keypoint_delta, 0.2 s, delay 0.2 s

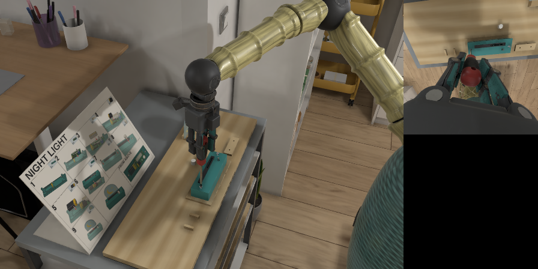R 3 786 846, 0 100 0, 68 0 73, 31. Camera 1026, 0 66 75, 100 0 0

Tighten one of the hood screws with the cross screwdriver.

R498503503515501538485500459
